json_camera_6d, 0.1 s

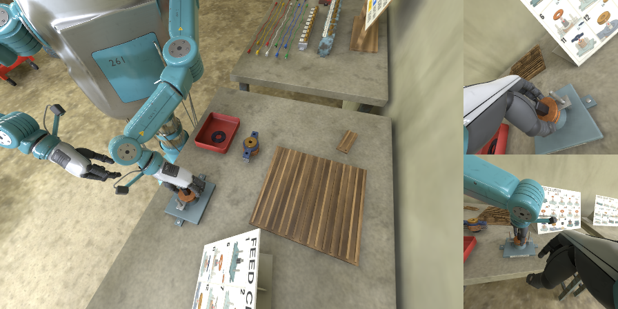R -339 38 595, 48 21 85, 60 63 -50, 26, tips 15 18 124, 15 75 125, 7 44 74. L -136 113 638, 10 55 83, -99 -5 15, 51, tips 15 -13 124, 21 -79 126, 4 -78 125. Base. Camera 638, -9 -55 -83
{"right": {"position": [-0.339, 0.038, 0.595], "rotation": [0.638, -0.749, -0.177, 0.598, 0.627, -0.499], "gripper": 0.026, "thumb": [0.015, 0.018, 0.124], "index": [0.015, 0.075, 0.125], "middle": [0.007, 0.044, 0.074]}, "left": {"position": [-0.136, 0.113, 0.638], "rotation": [-0.125, 0.834, -0.537, -0.987, -0.052, 0.149], "gripper": 0.051, "thumb": [0.015, -0.013, 0.124], "index": [0.021, -0.079, 0.126], "middle": [0.004, -0.078, 0.125]}, "base": [0.000, 0.000, 0.000]}

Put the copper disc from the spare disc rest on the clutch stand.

{"right": {"position": [-0.339, 0.038, 0.595], "rotation": [0.638, -0.749, -0.177, 0.598, 0.627, -0.499], "gripper": 0.026, "thumb": [0.015, 0.018, 0.124], "index": [0.015, 0.075, 0.125], "middle": [0.007, 0.044, 0.074]}, "left": {"position": [-0.136, 0.113, 0.637], "rotation": [-0.125, 0.834, -0.538, -0.988, -0.053, 0.148], "gripper": 0.036, "thumb": [0.016, -0.024, 0.123], "index": [0.020, -0.071, 0.125], "middle": [0.004, -0.074, 0.124]}, "base": [0.000, 0.000, 0.000]}
